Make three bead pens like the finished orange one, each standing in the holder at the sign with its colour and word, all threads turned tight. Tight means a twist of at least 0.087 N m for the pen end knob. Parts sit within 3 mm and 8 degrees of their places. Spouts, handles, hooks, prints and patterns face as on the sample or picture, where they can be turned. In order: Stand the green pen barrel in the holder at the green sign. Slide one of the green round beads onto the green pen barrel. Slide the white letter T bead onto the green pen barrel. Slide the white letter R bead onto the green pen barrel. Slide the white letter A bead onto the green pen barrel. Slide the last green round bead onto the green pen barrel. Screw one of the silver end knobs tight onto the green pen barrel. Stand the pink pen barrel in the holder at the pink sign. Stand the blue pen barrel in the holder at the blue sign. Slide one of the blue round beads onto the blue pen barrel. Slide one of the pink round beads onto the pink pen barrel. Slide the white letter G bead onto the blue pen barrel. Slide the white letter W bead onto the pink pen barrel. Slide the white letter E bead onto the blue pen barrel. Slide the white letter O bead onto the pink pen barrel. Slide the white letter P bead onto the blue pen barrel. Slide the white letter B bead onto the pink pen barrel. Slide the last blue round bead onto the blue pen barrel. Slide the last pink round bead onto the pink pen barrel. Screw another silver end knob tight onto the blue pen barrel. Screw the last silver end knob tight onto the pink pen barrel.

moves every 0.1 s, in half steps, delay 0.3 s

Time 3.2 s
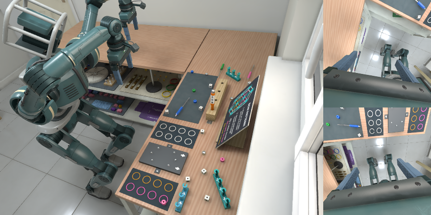C544 R444639448500600500474500403110e393597395 L443638540500600500473500404110e390602590

hold
B500501498
B502504493
B504509487
B506513480
B507517473
B509520467
B511524461
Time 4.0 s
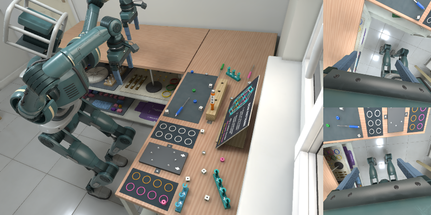C544 R445639447500600500472500404110e392597396 L446638539500600500470500405110e396602591

B513527456
B514530451
B515532448
B517534445
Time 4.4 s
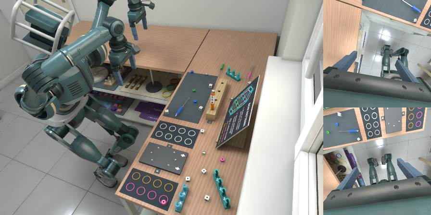C544 R447639445500600500462500408110e389597399 L458638536500600500460500408110e416602593

B518535442
B518537439
B518538438
B518538438
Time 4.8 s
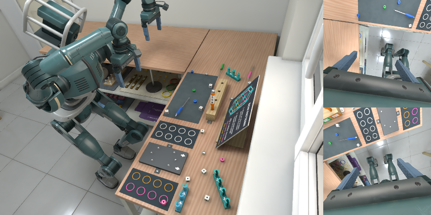C544 R451639440500600500447500415110e386597405 L477638529500600500446500416110e445602591

B518537439
B518536441
B517535442
B516533446
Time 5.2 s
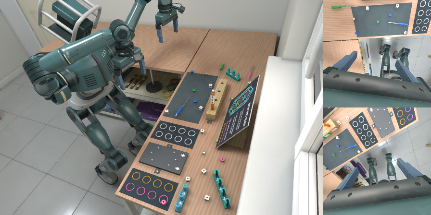C544 R455639435500600500433500426110e384597412 L496638517500600500431500427110e476602584

B515531449
B514528454
B512525458
B510522464
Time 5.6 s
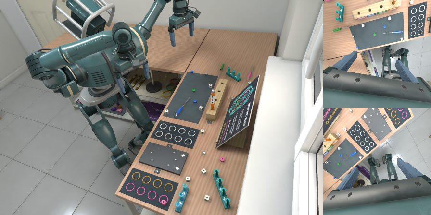C544 R457639429500600500421500439110e384597418 L511638503500600500420500440110e503602573

B508519470
B506515476
B505511482
B503506490
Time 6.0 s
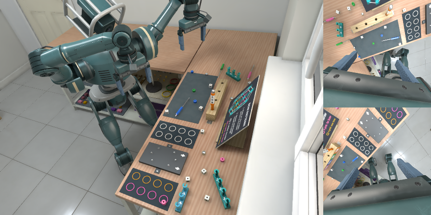C544 R458639425500600500415500448110e383597421 L520638492500600500414500449110e516602565

hold
hold
L501500503500498500500
L510510512498488499500
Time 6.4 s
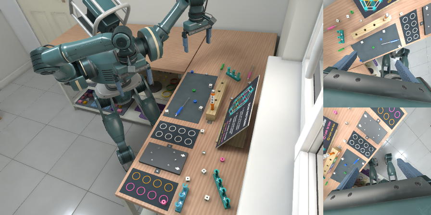C544 R458639422500600501412500453110e384597423 L524638486500600500411500454110e524602559

L518520525496476498500
L527530543494460495500
L535538554492448494460e494544563
L539544559493444492460e483540568
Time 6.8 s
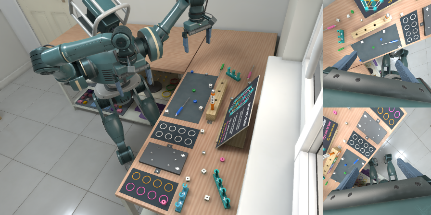C544 R458639422500600501412500453110e384597423 L525639488500600499414500448110e525605562

L538544561494444490460e468526567
L538546561494442490460e458520564
L540546562496442491460e454514557
L540552562497444489460
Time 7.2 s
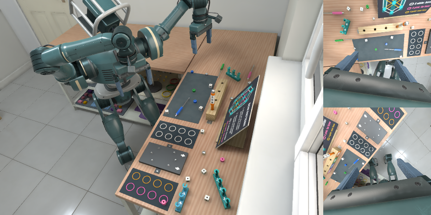C544 R458639423500600501412500453110e384597423 L533648500507600495439500421094e522614576

L538554561499444488460
L537556560501444489468e463504532
L537558558501444489500
L538560556501446489500
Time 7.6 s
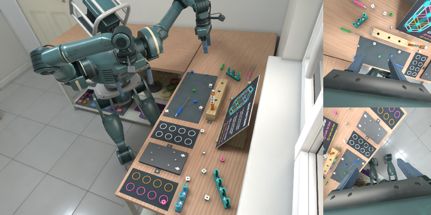C544 R458639423500600501412500453110e384597423 L541658513516599496478499403058e512616587

L537562558502446488500
L537564558504446488500
L537566558506446489500
L537568555505448491500
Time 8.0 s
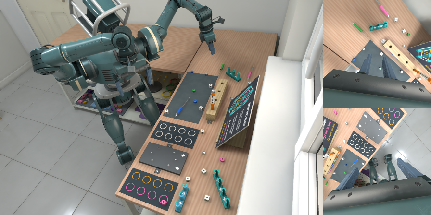C544 R458639423500600500412500453110e384597423 L548670523523597503515500401030e507616591

L537570555505448491500
L535572554507448490500
L535572554509448491500
L533572553508450493500
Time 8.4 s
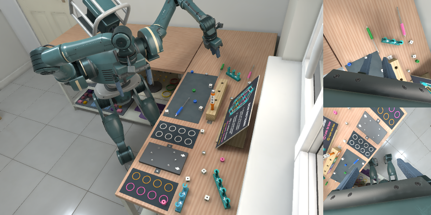C544 R458639423500600500412500453110e384597423 L556684536526595516552500415030e506613590

L532568551507452495500
L526554541505462494500
L517536527505474496500
L507516513
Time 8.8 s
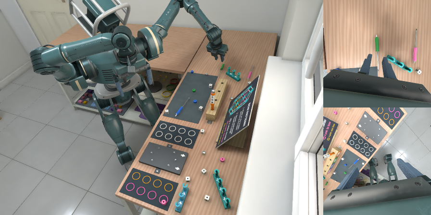C544 R458639423500600500412500453110e384597423 L565702549521592533583501445030e516616584

hold
L500500500500500500500
hold
hold
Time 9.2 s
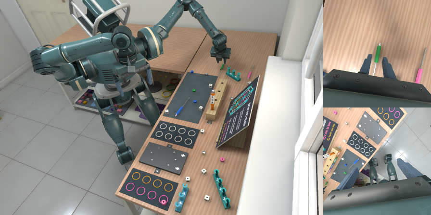C544 R458639423500600500412500453110e384597423 L568708554517591538591500459030e519618582

L499504497
L500508496
L501512498
L501512498
L501512498
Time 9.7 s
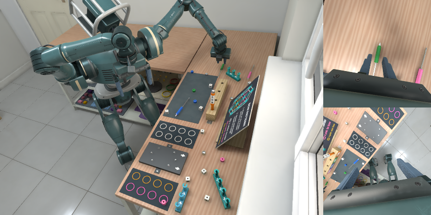C544 R458639423500600500412500453110e384597423 L568709553517591538591500459030e520619582

L501512498
L501512498
L501512498
L501510498
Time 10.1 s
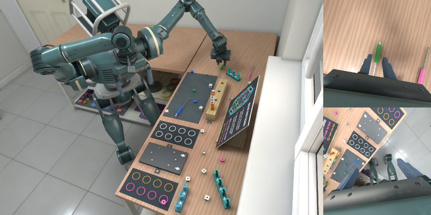C544 R458639423500600500412500453110e384597423 L568712553517591538591500459030e521620581

L501510498
L499512497
L498512499
L500512500
